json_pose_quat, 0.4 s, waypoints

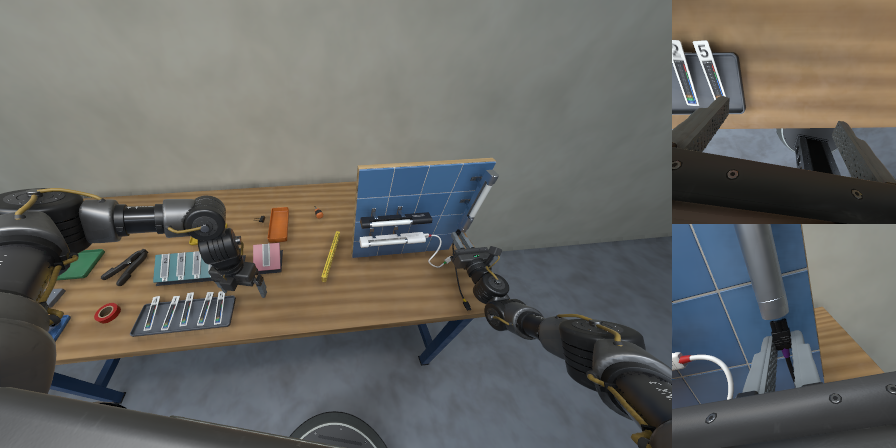R 742 -347 144, 97 23 2, 23 -97 0, 17. L 441 329 132, 0 0 -100, 0 -100 0, 110. Base. Camera 131 11 764, 70 9 -71, 13 -99 0
{"right": {"position": [0.742, -0.347, 0.144], "rotation": [0.084, -0.694, -0.083, -0.711], "gripper": 0.017}, "left": {"position": [0.441, 0.329, 0.132], "rotation": [0.000, 1.000, 0.000, 0.000], "gripper": 0.110}, "base": [0.000, 0.000, 0.000]}

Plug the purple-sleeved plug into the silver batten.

{"right": {"position": [0.742, -0.348, 0.152], "rotation": [0.085, -0.694, -0.084, -0.710], "gripper": 0.000}}
